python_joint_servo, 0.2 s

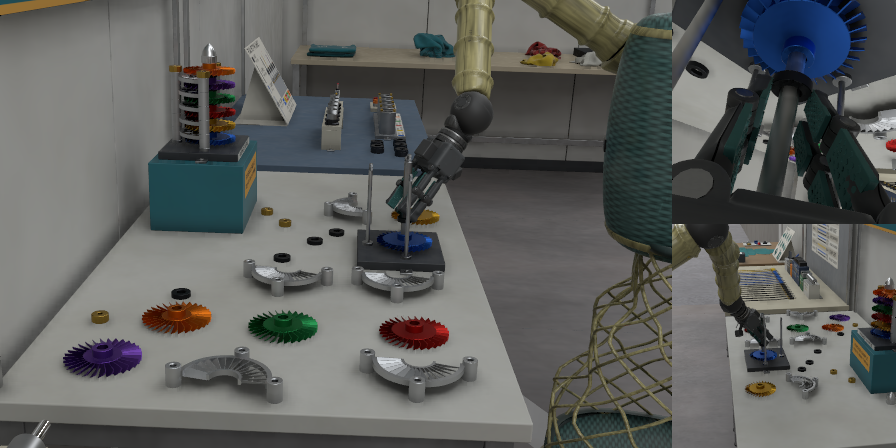R joints 125 -7 59 114 -122 -38 99, 577 339 104, 46 45 -77, -70 71 -1, 31. Torso joints 565. Base. Camera 263 1955 579, 26 -92 -30, -96 -28 3
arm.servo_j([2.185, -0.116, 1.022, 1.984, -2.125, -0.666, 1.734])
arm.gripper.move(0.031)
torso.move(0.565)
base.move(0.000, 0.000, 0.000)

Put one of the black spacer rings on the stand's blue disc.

arm.servo_j([2.144, -0.124, 1.009, 1.980, -2.179, -0.683, 1.763])
arm.gripper.move(0.021)
torso.move(0.566)
